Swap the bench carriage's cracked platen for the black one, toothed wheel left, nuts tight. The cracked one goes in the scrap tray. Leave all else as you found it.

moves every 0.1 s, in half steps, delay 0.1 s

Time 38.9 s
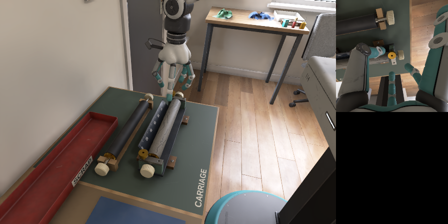C538 R510594411500600500599500514063t500463647i613464629m524533647r476532647l387464629e569456378

R503502500500528500500t500504500m496496500r504496500
R503502500500528500500t500505500m496496500r504496500
R503502500500528500500t500504500m497495500r503495500
R503502500500528500500t500505500m497495500r503495500
R501502499500526500500t500504500m497495500r503495500
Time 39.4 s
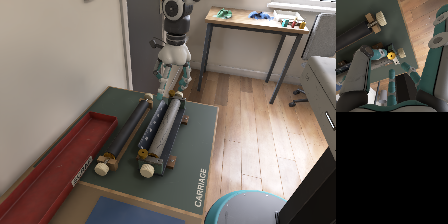C538 R510595411500600500599500490049t500469647i613464629m519527647r481527647l387464629e569456378

R500502500500524500500t500506498i498500501m496495498r504495498l502500501
R501500501500516500500t500516493i495501504m491488494r509488494l505501504
R503498500500510500500t500499500i501500500m499499500r501499500l500500499
R503498500t500504499i499500501m497496499r503496499l501500501
Rt500492504i502499498m503504503r497504503l497499498
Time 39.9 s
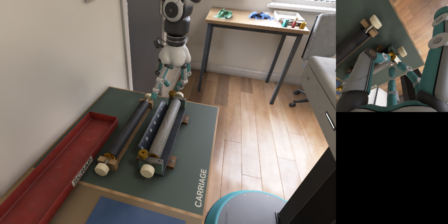C538 R510595411500600500596500473030t500477644i612464630m514519645r486519645l389464631e569456378

hold
Rt500495502
hold
hold
R503510500500504500500
R501520501500506500500t500501500
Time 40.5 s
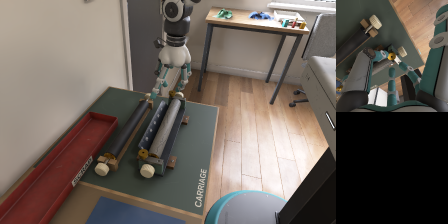C538 R510596411500600500596500473037t500473647i613463629m515521647r485521647l387463629e568457379

R501524501
R500520500501502501500m500499500
R501516499
R503514500
R503510500
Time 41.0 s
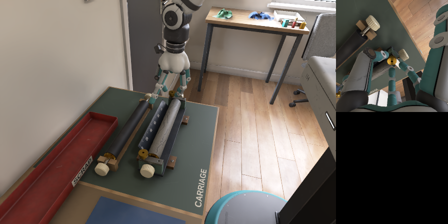C538 R510602411500600501596500471036t500474647i613463629m516521647r485521647l387463629e565459380

R501506501
hold
hold
Rt500502500m499499500r501498500
Rt500505500m497496500r503496500
Rm497496500r503496500
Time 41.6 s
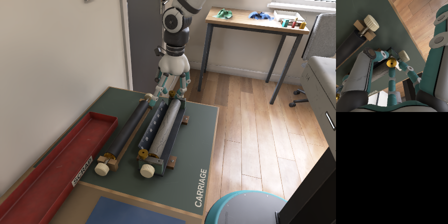C538 R510603412500600501596500471034t500475647i613463629m515520647r485521647l387463629e565460380

Rt500505500m496496500r503496500
Rt500505500m496496500r503496500
Rt500505500m497496500r503496500
Rt500507496i498501502m496494496r504494496l501500501
Rt500515491i496502504m492489492r508489492l504501504
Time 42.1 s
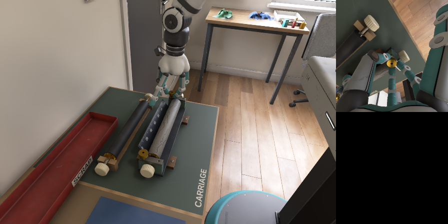C538 R510603412500600501596500471022t500481647i613463629m511515647r489515647l387463629e565460380

Rt500517488i494502505m491487490r509487490l507502506
Rt500518488i494502505m491487490r510487491l507503506
R503496500499498501500t500521486i494502505m489484488r511485489l506502505
R501496499499494501500t500524483i494502505m488482486r513483486l506502505
R501496499500484500500t500525482i494502504m487481485r514481485l506502504
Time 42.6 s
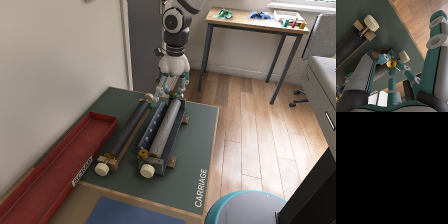C538 R510603412500600500596500472018t500483645i605466636m510514645r490514646l395466636e565460381

R503496500500450500500i494502504
R503496500500414500500t500523484i494502504m488482486r512483487l503501502
R503496500500398500500t500521486i493502504m489484488r510484488l505502503
R503496500500396500500t500525482i493502504m487481485r513481485l506502503
R503496500500394500500t500528479i494502503m485478482r514479483l504501502
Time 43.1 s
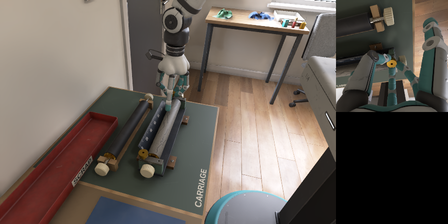C538 R510603412500600500597500526018t500483645i596469641m510514645r490514645l402468641e565460381

R503496500500394500500i495502502l504501502
R504496499500394500500l504501502
R504496499500394500500
R503496500500396500500
R503496500500396500500
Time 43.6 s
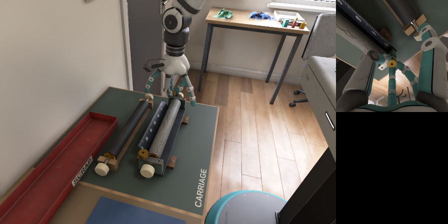C538 R509603411500600500522500598018t500483645i589471645m510514645r491514645l409470645e565460381

R503496500500394500500
R503496500500394500500
R503496500500394500500
R503496500500396500500
R503496500500396500500
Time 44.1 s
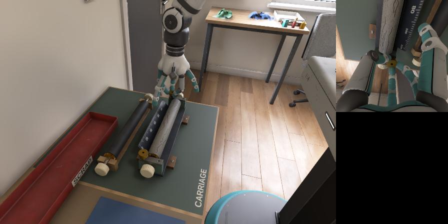C538 R509603411500600500438500578018t500483645i589471645m510514645r490514645l410471645e565460381

R503496500500394500500
R503496500500394500500
R503496500501394499500
R503496500501394499500
R503496500500396500500
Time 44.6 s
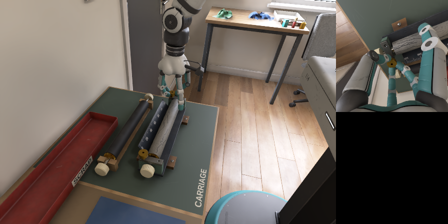C538 R509603411500600500402500481018t500483645i589471645m509514645r490514645l410471645e565460381

R504496501500396500500
R503496500500394500500
R503496500500394500500t500527481m487477482r514478483l501501500
R503496500500394500500
R503496500500394500500
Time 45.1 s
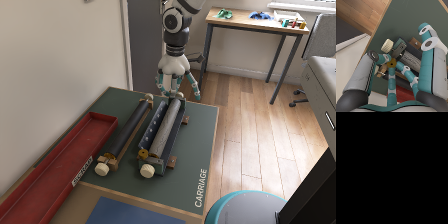C538 R510603411500600500452500412018t500483645i589471645m509514645r490514645l410471645e565460381

R501496501500396500500
R501496501501396501500t500525483m487480485r514480485
R503496500501394501500t500512493m494490494r507491494
R503496500500394500500t500499500m499500500r500499500
R503496500500422500500m500501500r500501500
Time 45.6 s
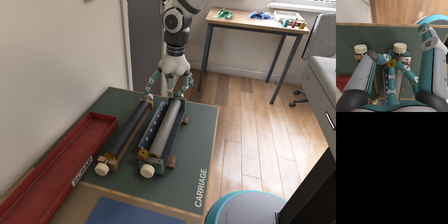C538 R510603411500600500556500417019t500482645i589471645m510514645r489514646l411472645e565460381

R500498500500466500500r500501500
R500498500500492500500t500501499m501500499r500501499
Rt500499499i503499499m502502499r499502499l497499499
R503498500t500498499m502502499r499502499
R503498500500528500500m502502500r499502500
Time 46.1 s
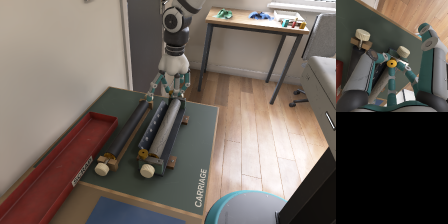C538 R510603411500600500575500434025t500480645i590471644m511517645r488516645l409471644e565460381

R503498500500572500500t500499500m501501500
R503498500500598500500t500499501i509497495m501501501r499501501l492497495
R503498500500604500500t500499501i513496492m501501501r499502501l487495492
R500498500500606500500t500498501i513496492l486495490
R500500500500606500500i512496491m501501501l488496491
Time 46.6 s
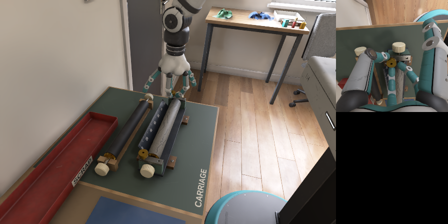C538 R510603411500600500511500401029t500478646i601467638m513519646r486518646l398467638e565460381

R503500500500606500500t500499501i508497493l492497493
R503498500500606500500i505498495l495498495
R501498501501606501500i503499497l497499497
R500498500501606501500
R501498499500606500500
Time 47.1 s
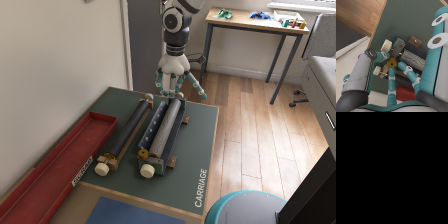C538 R510603412500600500429500430031t500476647i611464630m514519647r486519646l389464630e565460381

R503498500499606501500i501500499
R503498500499606501500
R503498500500606500500
R501498501500606500500
R501498501500606500500
